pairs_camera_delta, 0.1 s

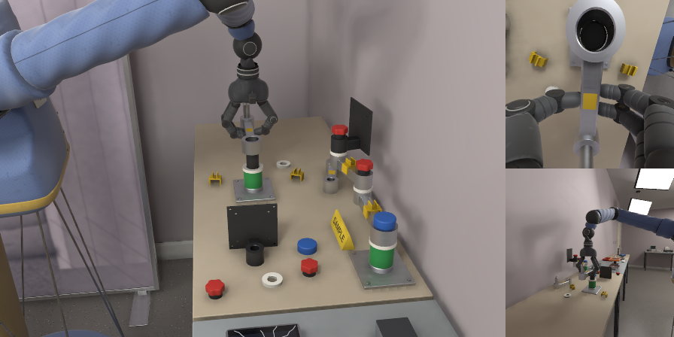R -10 -94 1508, 2 88 48, -100 6 -8, 20, tips 0 -22 158, 15 21 160, -15 21 160. Base. Camera 712, -3 -90 -44

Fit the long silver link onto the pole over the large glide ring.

position x=+0 y=+4 z=+2 rotation rx=+0.1 ry=+0.0 rz=+0.0 grip=-15 thumb thumb_x=+0 thumb_y=+11 thumb_z=-6 index index_x=+0 index_y=-10 index_z=-5 middle middle_x=+0 middle_y=-11 middle_z=-5 | base forward=+0 left=+0 turn_left=+0.0
